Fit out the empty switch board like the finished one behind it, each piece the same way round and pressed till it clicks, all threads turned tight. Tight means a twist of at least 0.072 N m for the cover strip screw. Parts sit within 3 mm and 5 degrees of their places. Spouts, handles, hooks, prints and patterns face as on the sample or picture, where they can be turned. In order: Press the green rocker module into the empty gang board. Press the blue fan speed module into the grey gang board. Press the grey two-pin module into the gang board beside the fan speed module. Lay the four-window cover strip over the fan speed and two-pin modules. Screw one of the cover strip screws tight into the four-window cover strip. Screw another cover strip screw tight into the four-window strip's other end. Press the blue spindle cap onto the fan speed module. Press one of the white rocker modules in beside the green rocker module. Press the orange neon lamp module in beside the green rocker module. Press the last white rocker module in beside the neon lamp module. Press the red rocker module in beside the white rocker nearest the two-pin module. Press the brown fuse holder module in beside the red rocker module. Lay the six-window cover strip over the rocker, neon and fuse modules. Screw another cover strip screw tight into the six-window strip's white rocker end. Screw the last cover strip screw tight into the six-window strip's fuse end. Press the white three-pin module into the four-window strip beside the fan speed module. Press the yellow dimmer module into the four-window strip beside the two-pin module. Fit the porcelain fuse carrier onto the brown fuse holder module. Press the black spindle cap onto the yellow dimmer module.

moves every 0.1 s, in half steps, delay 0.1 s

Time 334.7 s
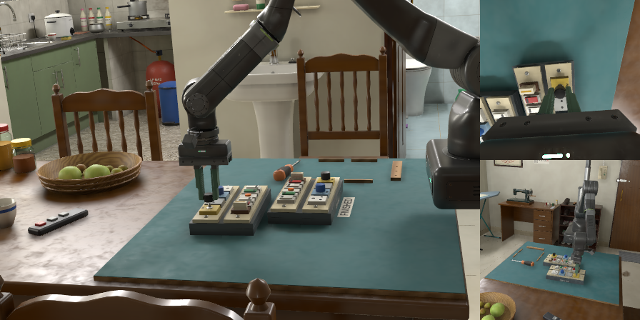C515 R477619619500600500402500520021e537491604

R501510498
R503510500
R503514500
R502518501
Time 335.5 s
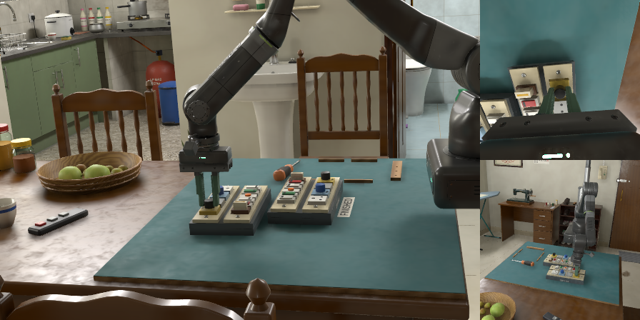C515 R477623620500600500402500520021e535494604

R503518500
R503510500
R503504500
R501502498
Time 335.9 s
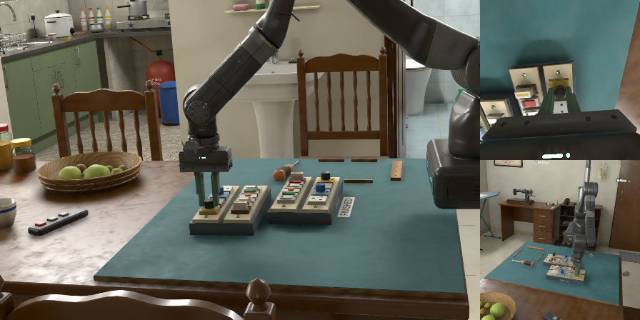C515 R477623620500600500402500520021e535494604

R501500498
hold
hold
R501498498
R501496498
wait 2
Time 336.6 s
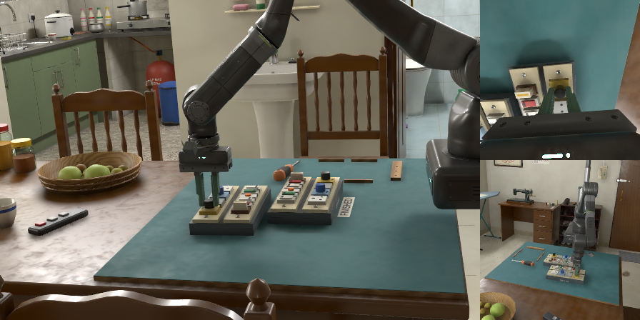C515 R477623620500600500402500520021e535493604

R501496498500500500529
hold
hold
hold
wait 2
